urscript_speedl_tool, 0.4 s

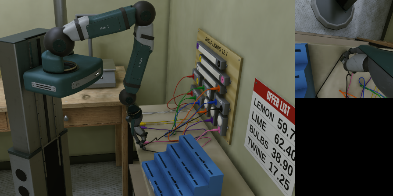R 32 795 1306, 78 58 -23, -44 77 45, 0, tips 33 78 94, 28 105 123, 5 41 64. Base. Camera 854, 1 41 91, 100 -2 0

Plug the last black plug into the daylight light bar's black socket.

speedl(in_tool([0.000, -0.001, -0.001, 0.00, 0.00, 0.00]), a=5)
rq_move(255)
set_thumb([0.000, 0.000, 0.000])
set_index([0.002, 0.007, -0.005])
set_middle([0.000, 0.000, 0.000])
set_base([0.000, 0.000, 0.000])
